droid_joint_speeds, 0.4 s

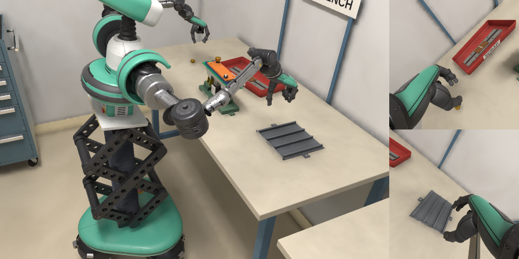R joints 93 88 -65 109 82 -74 22, 490 -410 1074, 1 0 -100, 100 -1 1, 65, tips 15 6 125, 24 86 126, 6 87 125, -10 40 66, -21 39 59. L joints 122 80 -104 113 80 -64 29, 516 329 1023, 0 0 -100, -99 11 0, 36, tips 15 -21 124, 24 -72 126, 6 -72 125, -10 -40 66, -22 -39 60. Torso joints 232. Base. Camera -279 -1309 1750, 35 73 -58, 91 -41 2

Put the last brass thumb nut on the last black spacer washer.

[0.00, 0.00, 0.00, 0.00, 0.00, 0.00, 0.00, 0.32, 0.000, 0.000, 0.000, 0.000, 0.000, 0.000, 0.000, 0.000, 0.000, 0.000, 0.000, 0.000, 0.000, 0.000, 0.000, -0.07, 0.04, -0.09, 0.00, -0.45, -0.13, 0.75, 0.63, 0.000, 0.000, 0.000, 0.000, 0.000, 0.000, 0.000, 0.000, 0.000, 0.000, 0.000, 0.000, 0.000, 0.000, 0.000, 0.001, 0.000, 0.000, 0.000]
